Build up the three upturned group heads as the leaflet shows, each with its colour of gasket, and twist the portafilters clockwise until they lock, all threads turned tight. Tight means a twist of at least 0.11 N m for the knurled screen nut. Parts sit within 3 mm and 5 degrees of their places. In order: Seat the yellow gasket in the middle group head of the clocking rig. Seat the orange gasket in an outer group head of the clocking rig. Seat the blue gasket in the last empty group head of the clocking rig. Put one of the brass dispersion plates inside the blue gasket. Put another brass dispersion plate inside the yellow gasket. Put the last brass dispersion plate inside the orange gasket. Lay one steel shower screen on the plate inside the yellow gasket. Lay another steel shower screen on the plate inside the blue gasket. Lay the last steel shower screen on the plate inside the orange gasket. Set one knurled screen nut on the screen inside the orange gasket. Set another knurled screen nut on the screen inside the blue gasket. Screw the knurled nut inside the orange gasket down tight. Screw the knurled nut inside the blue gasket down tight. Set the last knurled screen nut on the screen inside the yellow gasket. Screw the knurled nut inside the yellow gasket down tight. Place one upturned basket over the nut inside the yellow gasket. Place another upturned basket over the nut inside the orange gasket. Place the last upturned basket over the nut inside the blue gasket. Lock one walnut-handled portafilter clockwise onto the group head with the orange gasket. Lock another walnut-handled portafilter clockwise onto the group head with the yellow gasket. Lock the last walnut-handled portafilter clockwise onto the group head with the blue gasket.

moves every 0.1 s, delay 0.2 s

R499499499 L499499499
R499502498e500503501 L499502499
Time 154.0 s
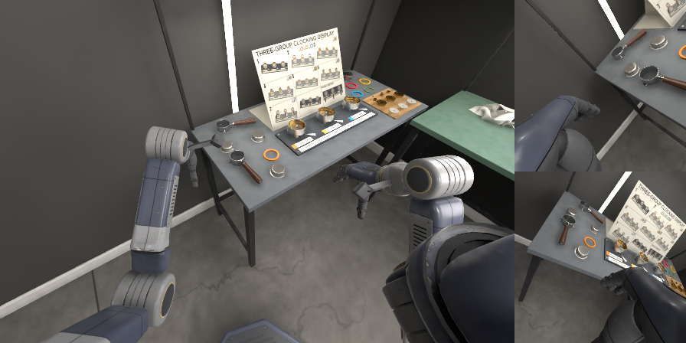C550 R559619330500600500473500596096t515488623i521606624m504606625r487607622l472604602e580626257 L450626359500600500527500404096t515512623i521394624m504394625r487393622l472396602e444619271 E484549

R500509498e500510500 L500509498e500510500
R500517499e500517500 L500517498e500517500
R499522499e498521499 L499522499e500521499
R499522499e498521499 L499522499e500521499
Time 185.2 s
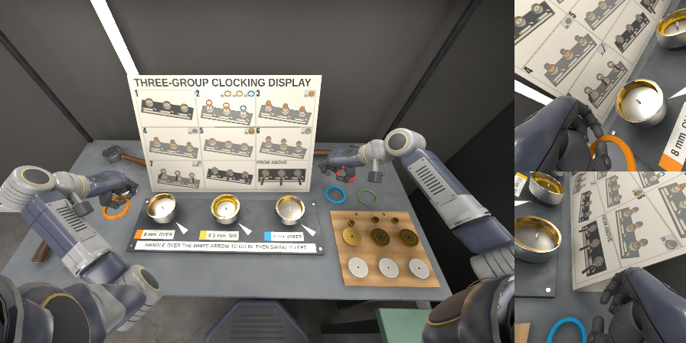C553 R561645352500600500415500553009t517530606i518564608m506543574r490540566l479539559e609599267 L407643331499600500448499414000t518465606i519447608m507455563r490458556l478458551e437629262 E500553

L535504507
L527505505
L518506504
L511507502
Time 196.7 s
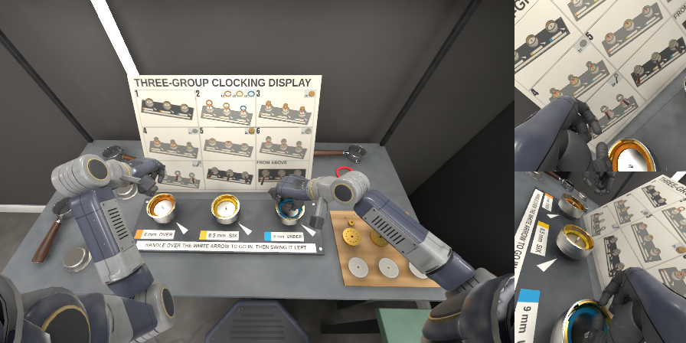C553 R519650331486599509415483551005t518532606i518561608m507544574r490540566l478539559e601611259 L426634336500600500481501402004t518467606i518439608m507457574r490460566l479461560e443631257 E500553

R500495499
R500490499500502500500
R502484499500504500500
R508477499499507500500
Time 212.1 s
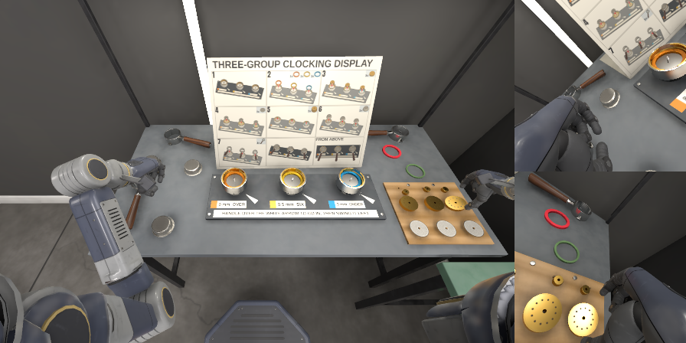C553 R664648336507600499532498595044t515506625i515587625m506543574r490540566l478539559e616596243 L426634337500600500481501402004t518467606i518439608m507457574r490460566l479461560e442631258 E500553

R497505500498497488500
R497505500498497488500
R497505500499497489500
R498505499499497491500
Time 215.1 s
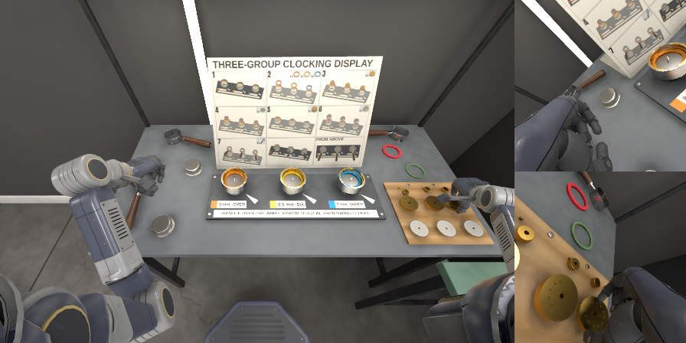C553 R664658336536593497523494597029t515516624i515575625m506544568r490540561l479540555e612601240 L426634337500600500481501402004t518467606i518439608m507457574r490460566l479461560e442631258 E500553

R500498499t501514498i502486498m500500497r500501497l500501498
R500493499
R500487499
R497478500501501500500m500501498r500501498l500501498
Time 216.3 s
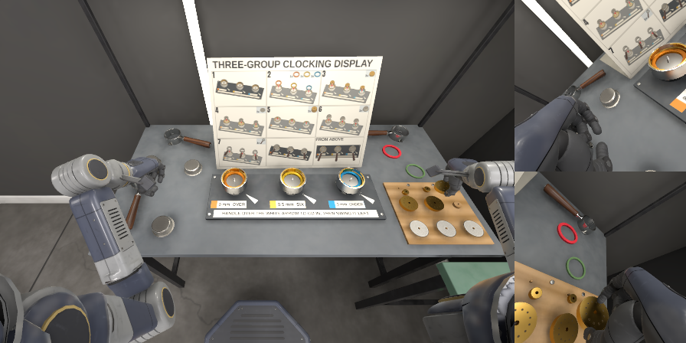C553 R640639342525597498537493593025t516518624i515572625m506545563r490543556l478542551e611602241 L426634337500600500481500402004t518467606i518439608m507457574r490460566l479461560e442631257 E500553

R450498510502507505500e491510517
R449498510502507506500e491510519
R449498510501507506500e491508522
R450499510501507506500e489507524
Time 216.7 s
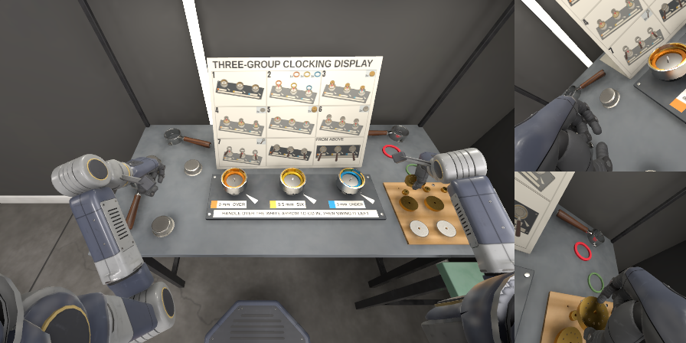C553 R618638347516599499548493588025t516518624i515572625m506545563r490543556l478542551e607607248 L426634336500600500481500402004t518467606i518439608m507457574r490460566l479461560e442631257 E500553

R450500510501507506500e488506525
R452501509501507505500e488506526
R456501509501506505500e488505525
R461502508501505505500e488503522
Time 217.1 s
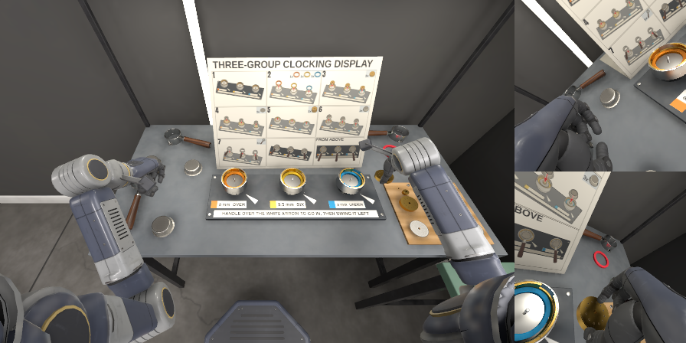C553 R596639351508600499558496582025t516518624i515572625m506545563r490543556l478542551e602610258 L426634336500600500481500402004t518467606i518439608m507457574r490460566l479461560e442631257 E500553

R468503506500504504500e489502518
R477504504500503503500e491502513
R485505502500503502500e494502508
R492504500
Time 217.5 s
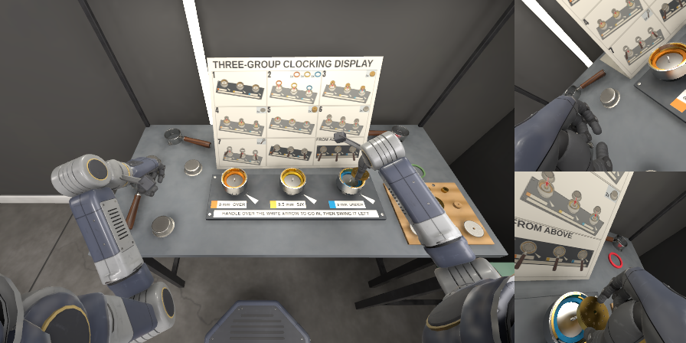C553 R581641354502600500563499578025t516518624i515572625m506545563r490543556l478542551e598612266 L426634336500600500481500402004t518467606i518439608m507457574r490460566l479461560e443631257 E500553

R497501499
R499499499501500500500
hold
hold
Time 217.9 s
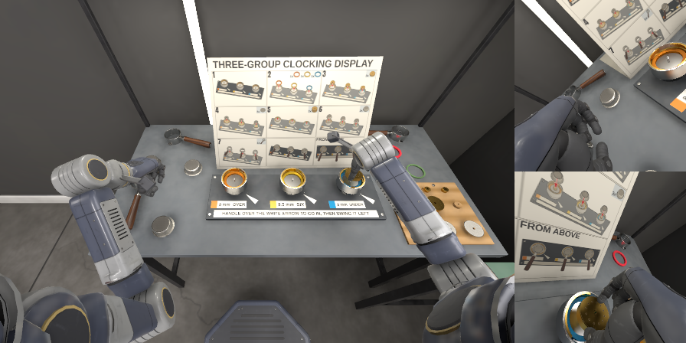C553 R579642355501600500564500577025t516518624i515572625m506545563r490543556l478542551e596612266 L426634336500600500481500402004t518467606i518439608m507457574r490460566l479461560e442631257 E500553

R500499498503500499500
R499500497507500497500
R499501496509500496500
R499502496509500496500
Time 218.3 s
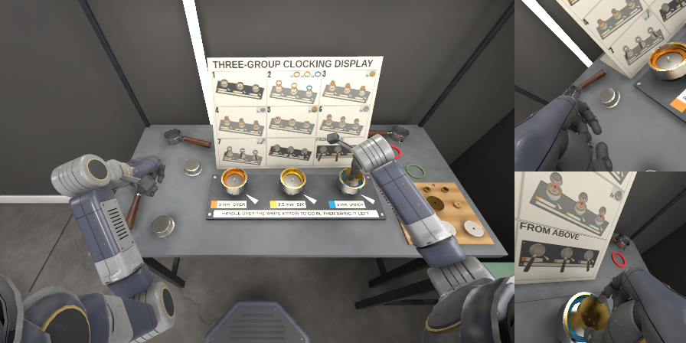C553 R579642355503600505564494576025t516518624i515572625m506545563r490543556l478542551e596614264 L426634336500600500481500402004t518467606i518439608m507457574r490460566l479461560e442631257 E500553

R499504496509500497500
R498504497508500497500
R499502498
R499502498
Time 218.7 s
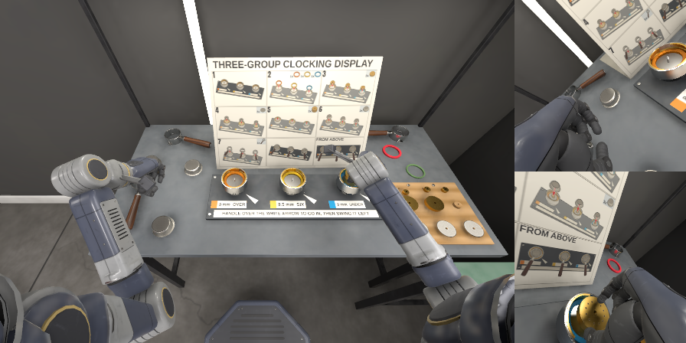C553 R579644354508598518564481575025t516518624i515572625m506545563r490543556l478542551e593619256 L426634336500600500481501402004t518467606i518439608m507457574r490460566l479461560e443631257 E500553

hold
R500499499501500500500
R500498499
hold
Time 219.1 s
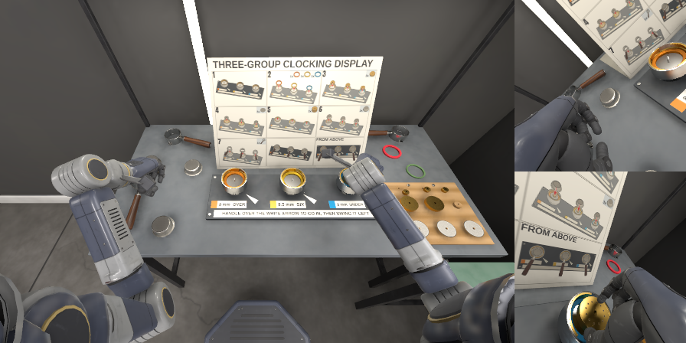C553 R579645354508598519564480574025t516518624i515572625m506545563r490543556l478542551e592619255 L426634336500600500481500402004t518467606i518439608m507457574r490460566l479461560e443631257 E500553

hold
R500500498
hold
R500501499
R500501499
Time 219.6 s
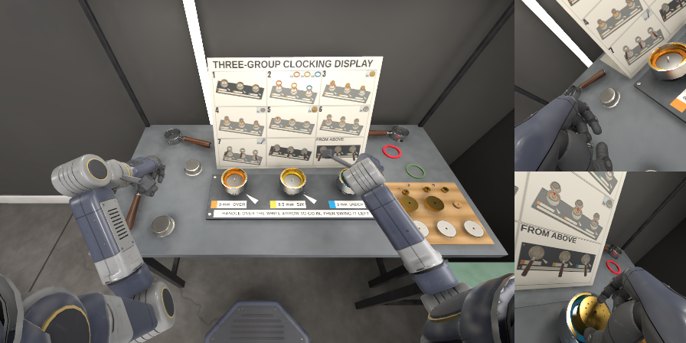C553 R579645354508598520564480574026t516518624i515572625m506545563r490543556l478542551e592619255 L426634336500600500481501402004t518467606i518439608m507457574r490460566l479461560e443631257 E500553

R500502499t498513498i502485497
R500502498e503498501
R499501498e503498501
R500500499t502514498i502486497
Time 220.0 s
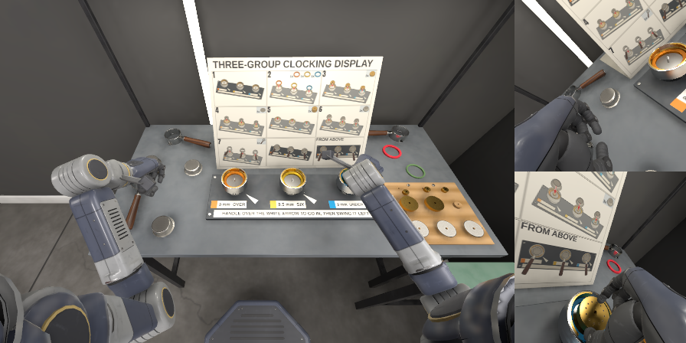C553 R579646354508598519564480574026t515518624i515572625m506545563r490543556l478542551e592619254 L426634336500600500481500402004t518467606i518439608m507457574r490460566l479461560e443631257 E500553

R500501499
R500501499
R499500499
hold
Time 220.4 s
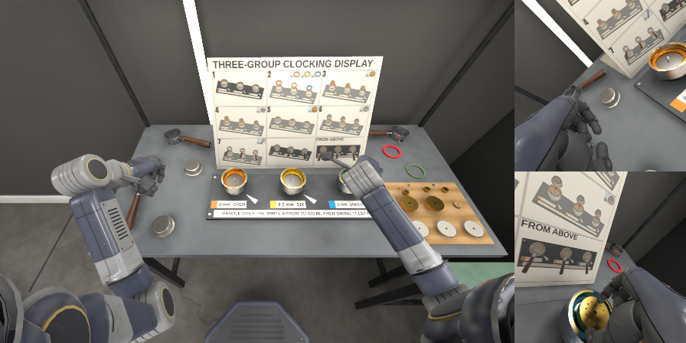C553 R579647354508598520564480574025t516519624i515572626m506545563r490543556l478542551e592619254 L426634336500600500481501402004t518467606i518439608m507457574r490460566l479461560e442631257 E500553

hold
R500499499t499510499i501489498
R500498500t500503500i501496500
R501498500t500499500i500501500
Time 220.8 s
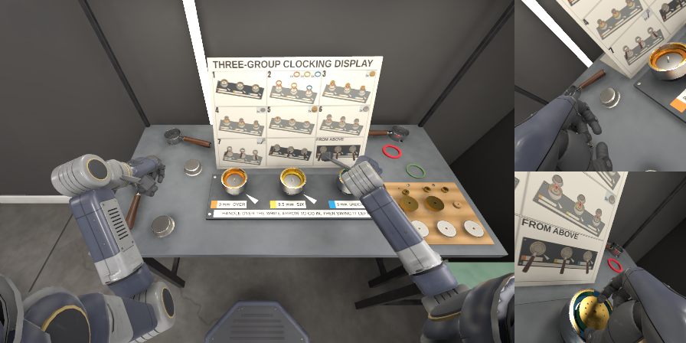C553 R579647354508598520564480574025t516519624i515572626m506545563r490543556l478542551e592619254 L426634336500600500481501402004t518467606i518439608m507457574r490460566l479461560e442631257 E500553

R501497500t500498500i500503500
R501496500t500496500i499506500
R500496500t500494500i500509500m500499505r500499502l500499501
Rm500499506r500498506l501498505
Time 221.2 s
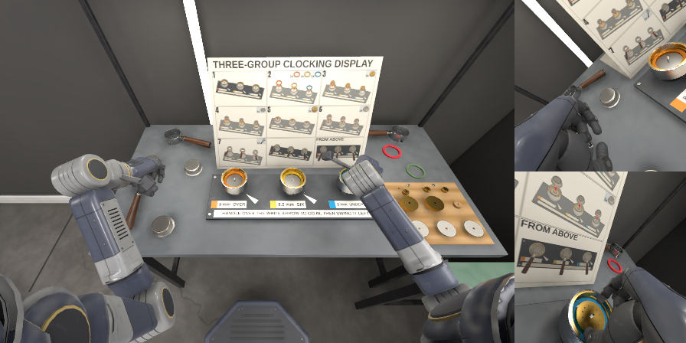C553 R580647355508598520564480574027t515517624i515574626m506545563r490543556l478542551e593619255 L426634336500600501481501402004t518467606i518439608m507457574r490460566l479461560e443631257 E500553

Rm500500506r500498505l500498504
Rm500500506r500499507l501499506
Rm500499505r500499505
Rm500499504r500499504l501499504
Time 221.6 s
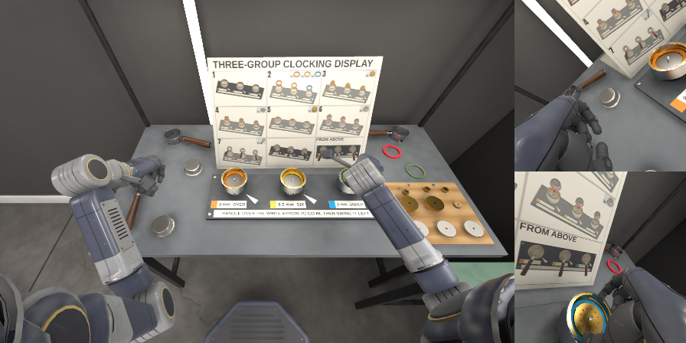C553 R580646355508598520564480574035t515512624i515581626m506545569r490541561l478540555e593619255 L426634336500600500481500402004t518467606i518439608m507457574r490460566l479461560e443631257 E500553

Rr500500502l500500502
Rm500500501l500500501
R501500498m500500501
Rt499500500
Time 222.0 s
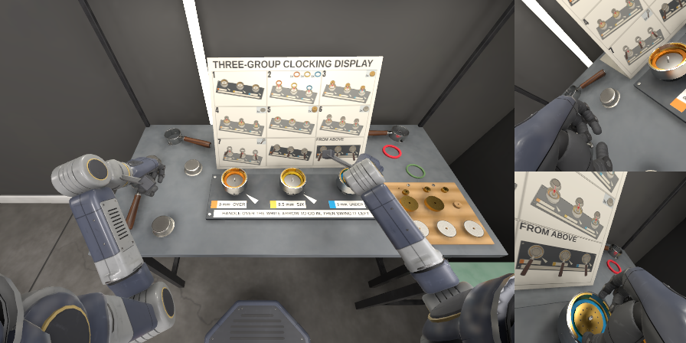C553 R580646355508598520564480574035t515512624i515581626m506544573r490540566l478539559e593619255 L426634336500600500481501402004t518467606i518439608m507457574r490460566l479461560e443631257 E500553

hold
hold
R501493499t500492500i500506500
R505486498499500500500t500492500
R517485495498501501500t500494500
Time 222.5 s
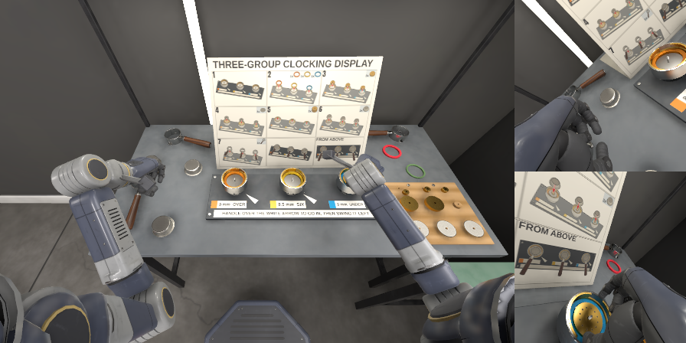C553 R580646354508598519564480574035t515513624i515581626m506544574r490541566l478539559e593619255 L426634336500600500481501402004t518467606i518439608m507457574r490460566l479461560e443631257 E500553

R529488491498502502500t500499500
R540491488497503502500e513493487
R547494487497504502500e515491486
R550496486496504502500e514491485
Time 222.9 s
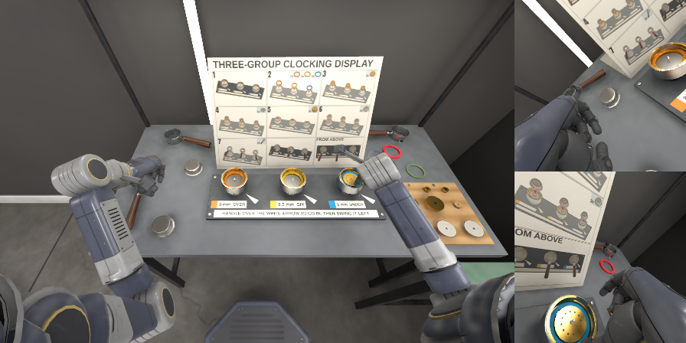C553 R589640352507598516566483574044t515506624i515587626m506544574r490541566l478539559e597616252 L426634336500600500481501402004t518467606i518439608m507457574r490460566l479461560e443631257 E500553

R550497485496503502500e513491486
R550498486496503502500e512490488
R550500486496504502500e511489490
R550501486497504502500e511489491
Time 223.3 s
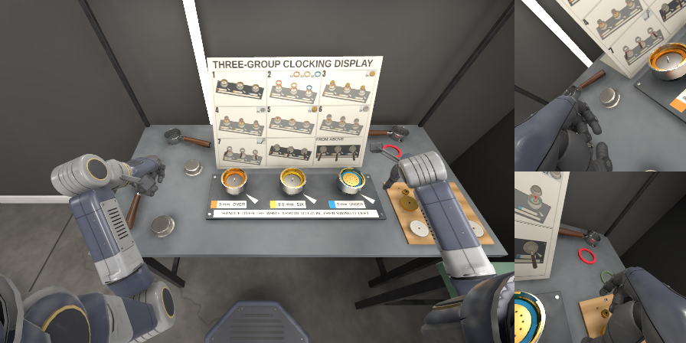C553 R611639346504599510570489571044t515506624i515587626m506544574r490541566l478539559e603612246 L426634336500600500481501402004t518467606i518439608m507457574r490460566l479461560e442631258 E500553

R549503486497503502500e511490493
R546507487496503501500e509491496
R541510488497503501500e507492498
R531513490497503501500e504495499
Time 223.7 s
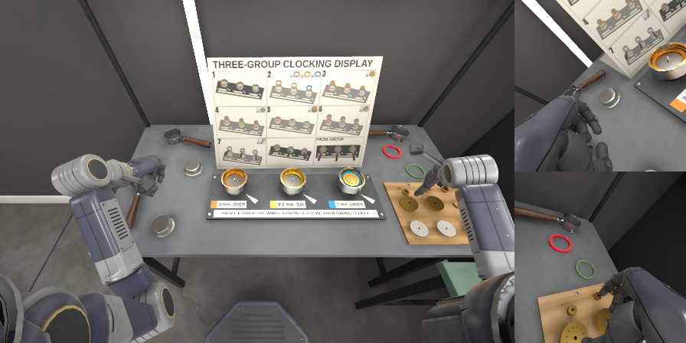C553 R633640340501600504574496568044t515506624i515587626m506544574r490541566l478539559e607608243 L426634336500600500481500402004t518467606i518439608m507457574r490460566l479461560e442631258 E500553

R522514493e502498501
R512513496499501500500
R505511497499501500500
R501506499
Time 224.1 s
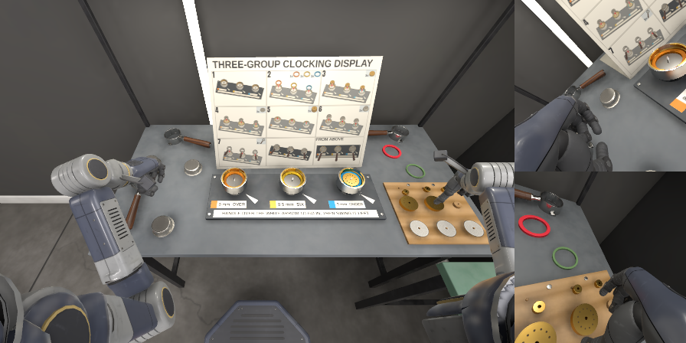C553 R646647336500600500576500565044t515506624i515587626m506544574r490541566l478539559e608606242 L426634336500600500481500402004t518467606i518439608m507457574r490460566l479461560e442631258 E500553

R499501499
hold
hold
hold
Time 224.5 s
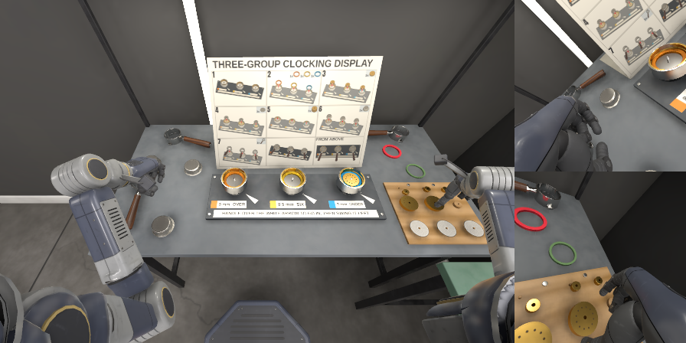C553 R647649336500600500576500565044t515506624i515587626m506544574r490541566l478539559e608607242 L426634336500600501481501402004t518467606i518439608m507457574r490460566l479461560e442631258 E500553

hold
hold
R499498500
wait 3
R499506499500501499500
R498514499501501499500
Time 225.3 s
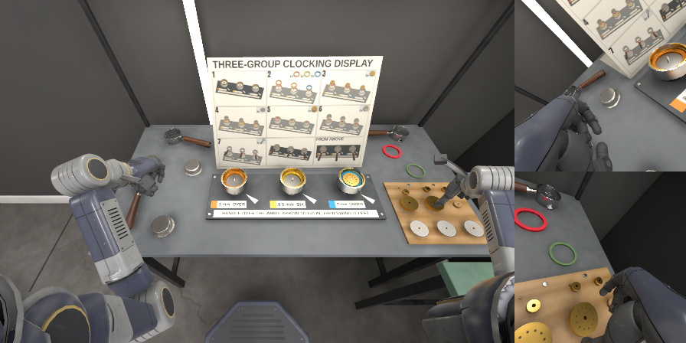C553 R647649336500600500576500565044t515506624i515587626m506544574r490541566l478539559e608607243 L426634336500600500481500402004t518467606i518439608m507457574r490460566l479461560e442631258 E500553

R498517499501500499500
R500516498
R499513499
R499509499
